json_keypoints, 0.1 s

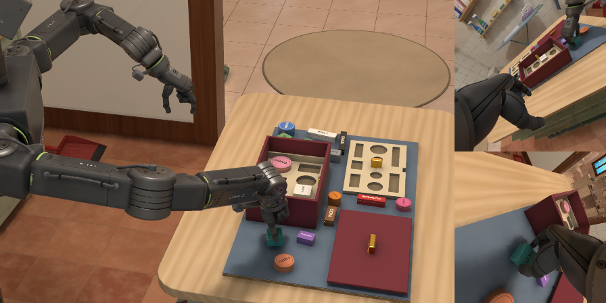R 650 -131 43, 19 -22 -96, 10 97 -21, 19, tips 13 17 105, 13 62 105, 6 36 57, -8 34 52, -18 33 47. L 464 199 212, 0 0 -100, -98 22 0, 32, tips 13 -8 104, 12 -70 106, 5 -37 62, -9 -34 55, -18 -33 50. Base. Camera 364 -1503 1180, 11 83 -54, 99 -14 -2
{"right": {"points": [627.3, -103.8, 157.2, 648.3, -149.7, 46.6, 652.1, -111.3, 38.4], "thumb": [12.7, 17.0, 104.5], "index": [12.6, 61.5, 105.3], "middle": [5.6, 36.5, 57.3], "ring": [-8.4, 34.1, 51.9], "little": [-17.7, 33.0, 46.9]}, "left": {"points": [463.7, 199.0, 331.5, 438.3, 204.5, 211.5, 489.4, 193.0, 211.6], "thumb": [12.7, -8.5, 104.5], "index": [12.1, -70.2, 105.8], "middle": [5.3, -36.7, 62.0], "ring": [-8.7, -34.2, 55.4], "little": [-17.6, -33.2, 49.7]}, "base": [0.0, 0.0, 0.000]}

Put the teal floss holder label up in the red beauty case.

{"right": {"points": [627.8, -103.3, 196.4, 649.5, -142.0, 84.2, 651.9, -118.2, 79.1], "thumb": [13.8, 28.7, 102.4], "index": [13.7, 49.8, 103.1], "middle": [5.6, 36.5, 55.2], "ring": [-8.5, 34.2, 51.5], "little": [-17.4, 33.0, 45.5]}, "left": {"points": [463.5, 199.0, 331.6, 438.2, 204.5, 211.6, 489.2, 193.1, 211.7], "thumb": [12.5, -7.9, 104.5], "index": [12.0, -70.1, 105.8], "middle": [5.3, -36.8, 61.8], "ring": [-8.8, -34.0, 54.5], "little": [-17.3, -33.2, 49.9]}}
